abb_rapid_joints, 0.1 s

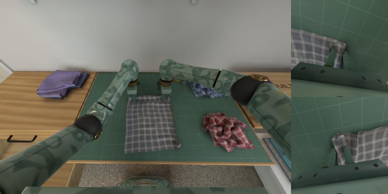R joints 83 18 -91 69 105 -94 -12, 563 -101 814, 0 0 -100, -100 -5 0, 25. L joints 52 -5 -27 67 66 -136 -8, 560 70 815, 1 -1 -100, 100 5 1, 24. Torso joints 295. Base. Head 0 52. Camera 159 0 1324, 62 0 -78, 0 -100 0
T_ROB_R: MoveAbsJ [82.5,17.5,-91.4,69.0,105.4,-93.8,-11.7], vmax, fine, tool0;
T_ROB_R: g_MoveTo 25.1;
T_ROB_L: MoveAbsJ [51.7,-5.2,-27.3,67.1,66.3,-135.9,-7.7], vmax, fine, tool0;
T_ROB_L: g_MoveTo 24.2;
Set_torso [294.9];
Set_base [0.0,0.0,0.0];
Set_head [0.1,51.6];

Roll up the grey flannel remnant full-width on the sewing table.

T_ROB_R: MoveAbsJ [82.5,18.1,-91.6,70.6,105.2,-93.8,-10.7], vmax, fine, tool0;
T_ROB_R: g_MoveTo 22.1;
T_ROB_L: MoveAbsJ [50.8,-5.2,-27.1,68.7,66.8,-137.2,-6.7], vmax, fine, tool0;
T_ROB_L: g_MoveTo 21.2;
Set_base [0.0,0.1,0.0];
Set_head [0.1,51.7];
